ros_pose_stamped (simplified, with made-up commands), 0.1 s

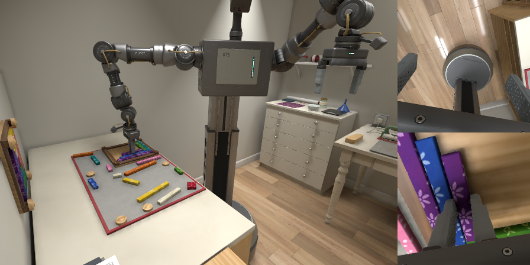R 90 -555 50, 0 0 -100, -86 -52 0, 19. L 589 182 469, 0 0 -100, 0 -100 0, 110. Base. Camera 1197 -325 562, -93 12 -35, 12 99 3
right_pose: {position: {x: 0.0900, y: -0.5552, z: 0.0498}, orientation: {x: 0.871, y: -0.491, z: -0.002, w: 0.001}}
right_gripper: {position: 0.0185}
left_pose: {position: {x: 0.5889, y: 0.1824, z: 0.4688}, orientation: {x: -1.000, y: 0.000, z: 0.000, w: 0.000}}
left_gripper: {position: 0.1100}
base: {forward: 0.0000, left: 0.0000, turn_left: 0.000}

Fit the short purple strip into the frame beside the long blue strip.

right_pose: {position: {x: 0.0907, y: -0.5527, z: 0.0476}, orientation: {x: 0.871, y: -0.492, z: -0.002, w: 0.002}}
right_gripper: {position: 0.0000}
left_pose: {position: {x: 0.5886, y: 0.1828, z: 0.4689}, orientation: {x: -1.000, y: 0.000, z: 0.000, w: 0.000}}
